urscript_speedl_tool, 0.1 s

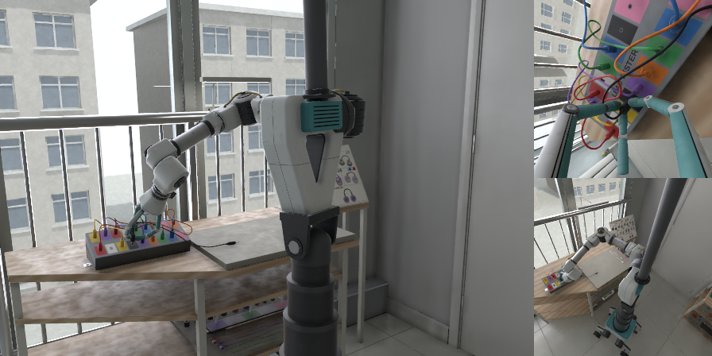R -442 442 1393, -56 75 36, 35 61 -71, 11, tips 0 -9 199, 16 8 199, -8 5 199. Base. Camera 533, 0 18 98, 100 1 0

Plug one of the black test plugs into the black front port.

speedl(in_tool([0.018, 0.012, 0.031, 0.00, 0.00, 0.00]), a=5)
rq_move(254)
set_thumb([0.000, 0.014, -0.005])
set_index([-0.021, -0.011, -0.011])
set_middle([0.020, -0.012, -0.011])
set_base([0.000, 0.000, 0.00])
